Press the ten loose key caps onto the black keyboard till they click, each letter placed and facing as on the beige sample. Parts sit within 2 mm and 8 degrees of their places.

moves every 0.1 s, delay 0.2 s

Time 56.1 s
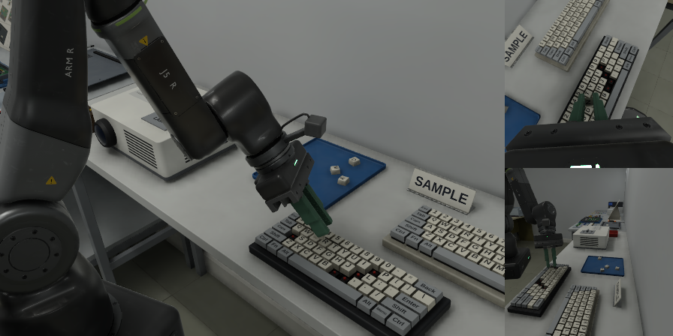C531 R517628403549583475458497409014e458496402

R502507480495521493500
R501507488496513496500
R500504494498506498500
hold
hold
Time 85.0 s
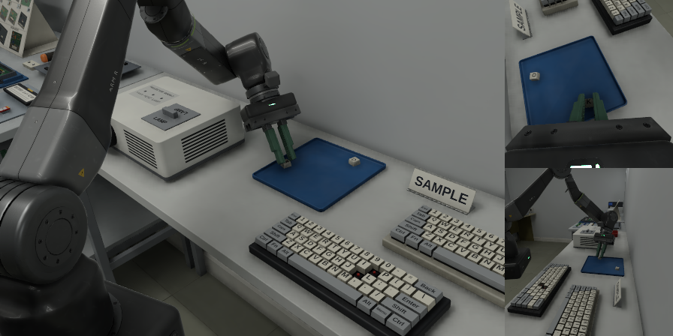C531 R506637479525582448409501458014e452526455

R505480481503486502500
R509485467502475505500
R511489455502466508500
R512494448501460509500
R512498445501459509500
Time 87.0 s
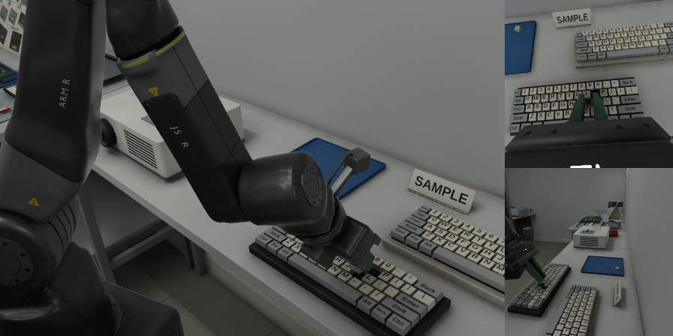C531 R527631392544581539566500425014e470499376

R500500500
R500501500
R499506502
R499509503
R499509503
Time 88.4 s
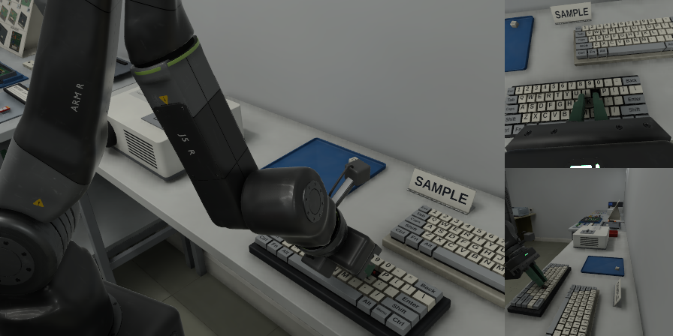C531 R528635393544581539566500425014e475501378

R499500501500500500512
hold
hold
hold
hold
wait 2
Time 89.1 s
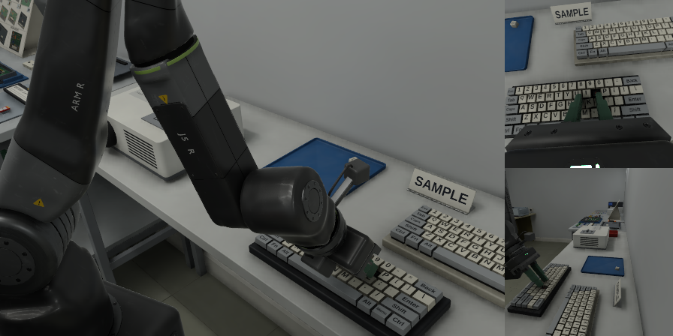C531 R527635393544581538566500425026e475501378

R498497502501500501500
R496495505503500502500
R493495507505500503500
R492498507506500504500
R494502505504500503500
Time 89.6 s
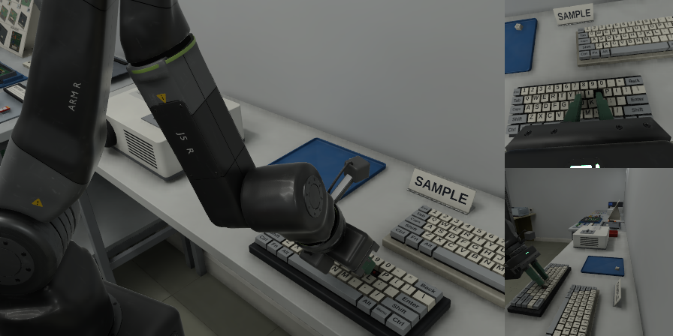C531 R526634395541581542566505425026e473500377

R497504503
R499504501
R499504501
R499505501
R499506501
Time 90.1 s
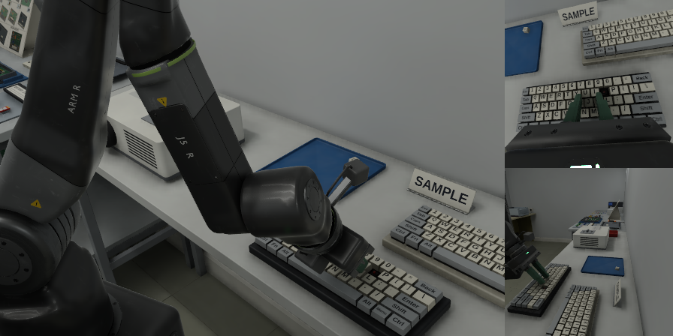C531 R524635396540580545565509425026e475501376

R499508501
R499509501
hold
hold
R499501501500500500500
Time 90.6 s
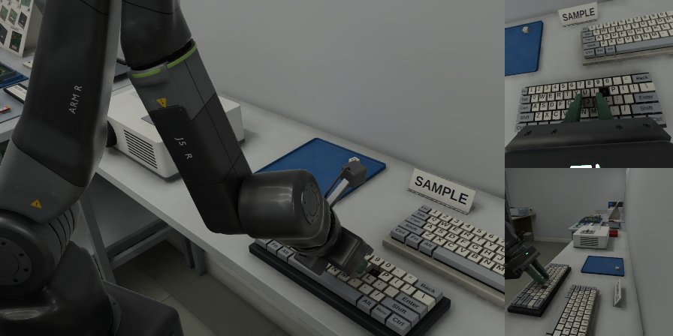C531 R524635396541580545566509425026e475502377

R499494502500500499500
R501488509499499500500
R503485519498499502500
R508488534497499505500
R511492547495499508500
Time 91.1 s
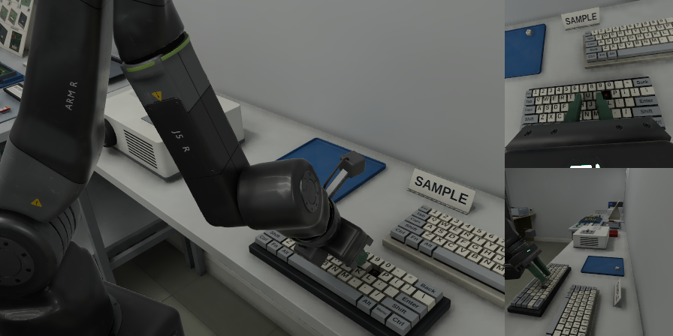C531 R525631400540580544566508425026e470499379

R513495555493500507500
R514497557492502503500
R514499558493504499500
R514499558495505497500
R514499558497506494500
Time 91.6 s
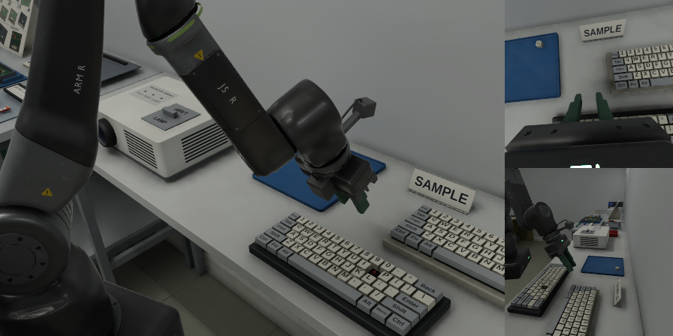C531 R531629429535588532564502423026e468499394

R513499555498506493500
R509499542500505494500e506509520
R506499527502503495500e508506505
R506500518502503496500e507506505
R505501519502503497500
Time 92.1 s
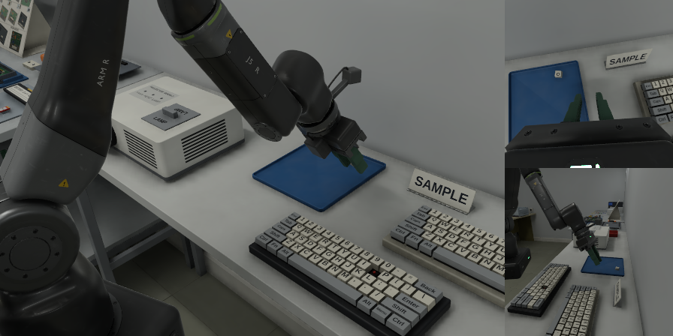C531 R536630455547584526556494417026e471504407

R504501520502502497500
R504502522502503496500
R508504531505505493500
R509508539508506492500
R508512534508504494500
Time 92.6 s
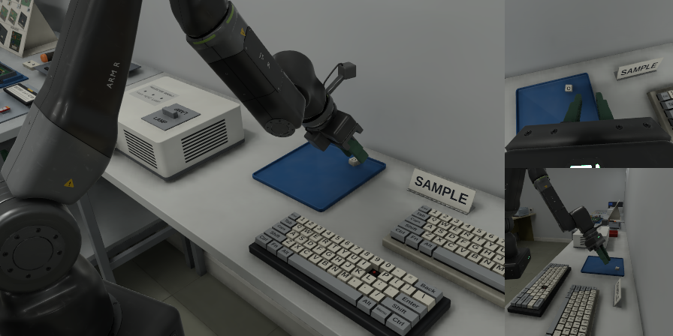C531 R539631468555579527550494413026e474508415

R505514524506503496500
R502509513504502498500
hold
R499499500
hold
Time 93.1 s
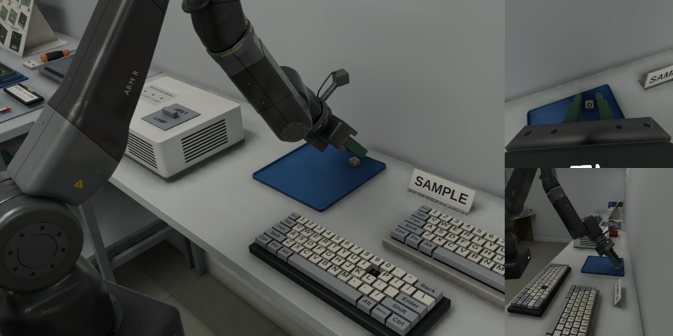C531 R542637479562573531545500411026e478515423

hold
hold
R499499499
R499499498
hold
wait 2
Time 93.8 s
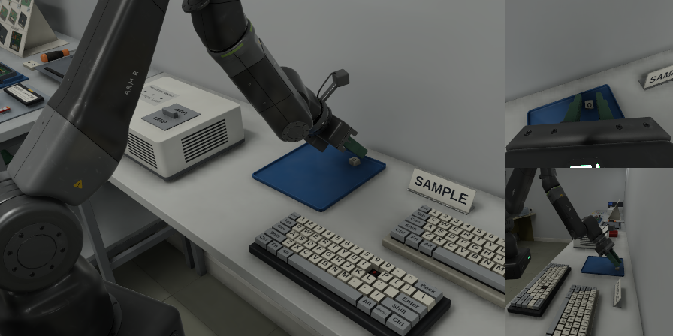C531 R542637479561573531545500411026e478515423

R499504500
R498508501500499500500
R498508500
R499505499
hold
R499500500
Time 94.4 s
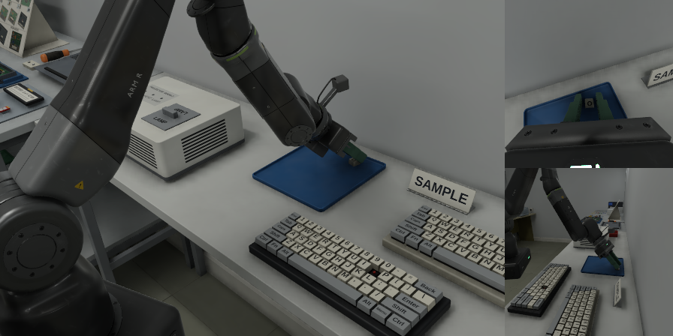C531 R541640479561573531546500411026e480517424

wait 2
R499499500500500499474
hold
R499499499500500500500
R499499499
hold
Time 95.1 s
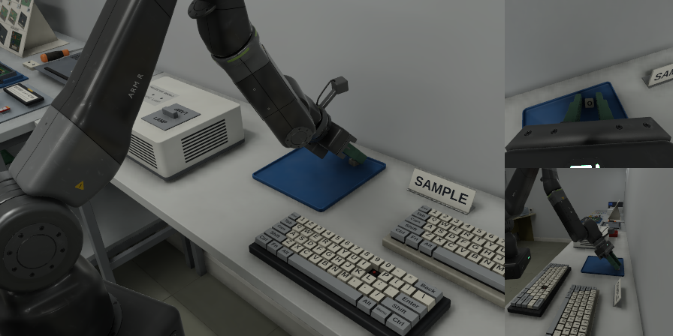C531 R541640479562572531546500411026e480518424

hold
hold
hold
R499497500
R499488499501500499500
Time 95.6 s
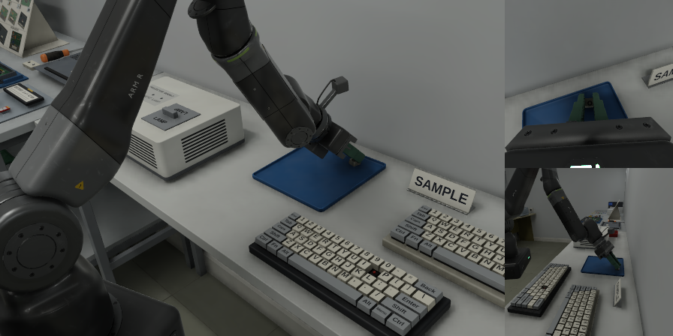C531 R541640479561572531546500411014e480518424

R498478499502501497500
R498475496503502497500
R498478493504505498500
R498482483505512498500
R496486474507519498500
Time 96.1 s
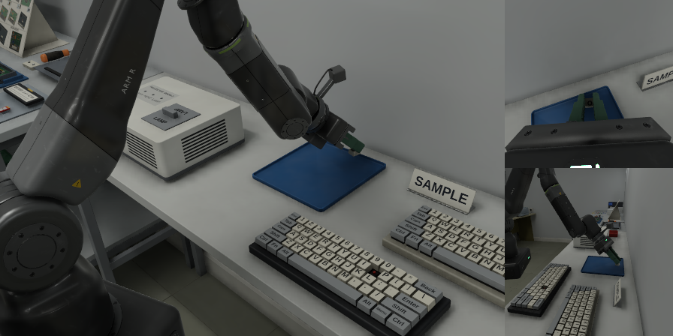C531 R541632478564569532543502410014e475512420

R495492467507524499500
R495496464506526499500
R494499463504526498500
R494500463503527497500
R494500463502527497500
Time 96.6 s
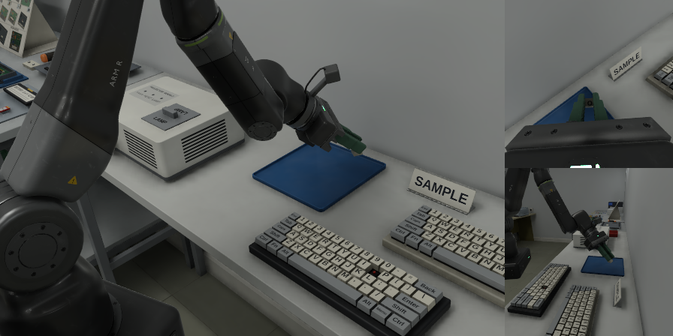C531 R540627462575565513506513401014e470508421

R493500463501527497500
R492500463500528497500
R492499464499529496500
R493499464499530496500
R493500464499531497500
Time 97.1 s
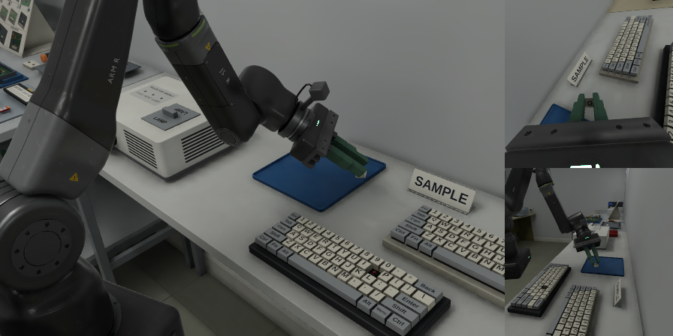C531 R538627442575561476457517411014e466510427

R493500464500532497500
R493499464501534498500
R493500464502536499500
R492500465503538499500
R492500465504540500500
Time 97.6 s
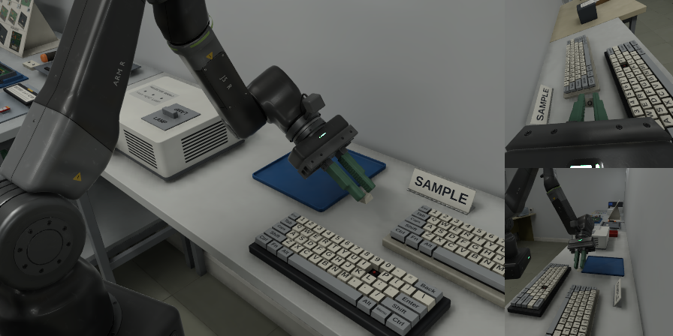C531 R535627422551559437415521452014e470515431

R493501465506541502500
R493502465508542504500
R493503466510543505500
R493504467510543506500
R494505470510539508500
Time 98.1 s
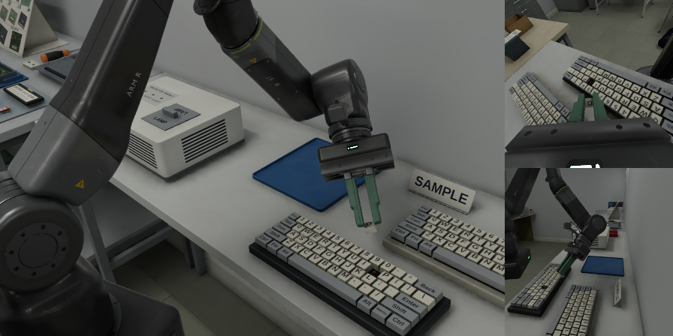C531 R532628403492567426405518527014e484519421

R495506478509529507500
R497506487506518505500
R497504494502509502500
hold
R499499500500500500500
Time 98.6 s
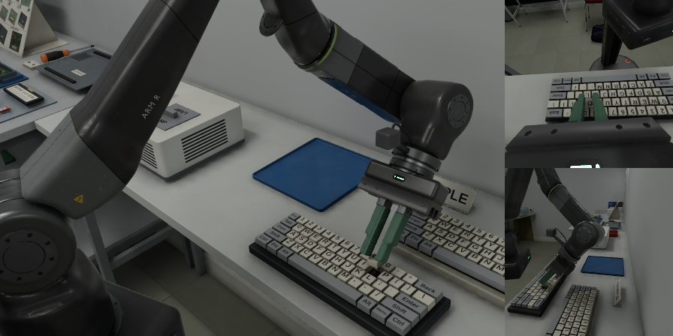C531 R531631391448572454433500575014e496524408

hold
R499500499
R498503499
R498506500
R498507500
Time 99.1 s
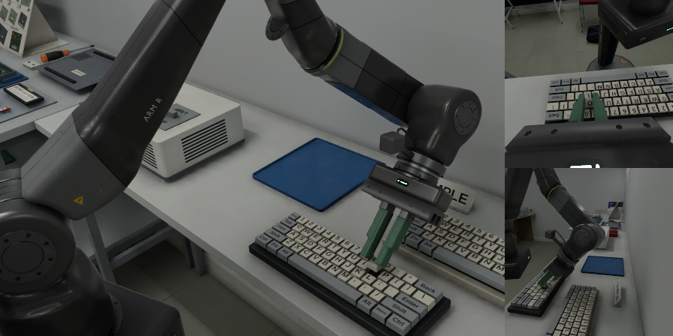C531 R530631390448572454434500575014e496524408

R499506500
R499503500
hold
hold
hold
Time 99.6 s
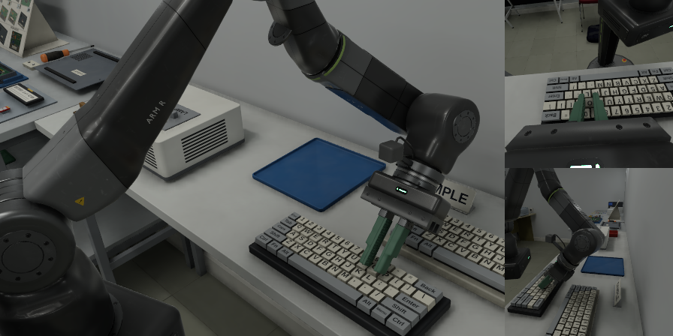C531 R530634391448572454434500575014e497526409

R499499499500500500512
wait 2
R499500500
R498499501
R496497503502500501500
R495494505504500502500
R493496507505500503500
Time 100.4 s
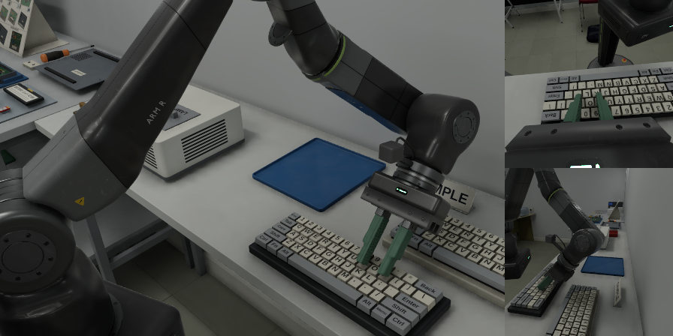C531 R530634391448572455434499575026e497525409

R493500507505500504500
R495503505503500503500
R498504501
R498503500
R499504500
